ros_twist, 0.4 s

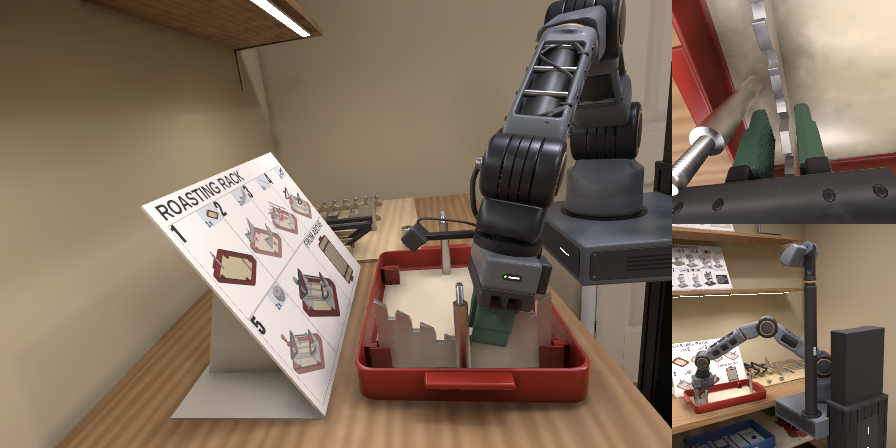R 400 472 59, 21 -1 -98, -6 -100 -1, 22. Base. Camera 486 909 332, 17 -95 -28, -98 -13 -14

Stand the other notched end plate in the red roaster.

twist: {linear: {x: 0.037, y: -0.091, z: 0.117}, angular: {x: -0.01, y: 0.00, z: 0.01}}
gripper: {position: 0.022}
cmd_vel: {linear: {x: 0.000, y: 0.000}, angular: {z: 0.000}}
